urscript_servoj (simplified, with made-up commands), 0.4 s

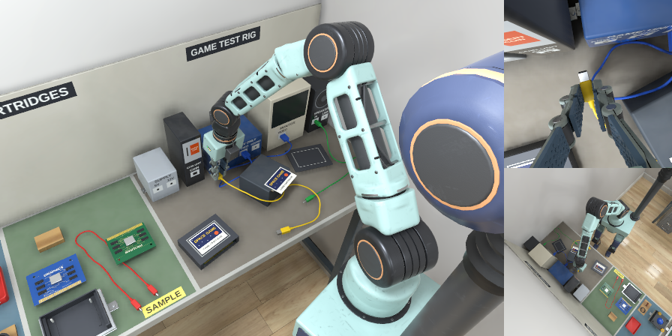R joints 22 41 21 104 -28 28 22, 575 -60 88, 20 -2 -98, -11 -99 0, 15. Torso joints 437. Base. Camera -37 451 965, 46 -50 -73, -71 -70 3
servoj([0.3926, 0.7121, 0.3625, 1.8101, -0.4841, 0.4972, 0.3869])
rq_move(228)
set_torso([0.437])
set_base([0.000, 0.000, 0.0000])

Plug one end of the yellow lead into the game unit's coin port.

servoj([0.4680, 0.7621, 0.3378, 1.7132, -0.4540, 0.5266, 0.3509])
rq_move(254)
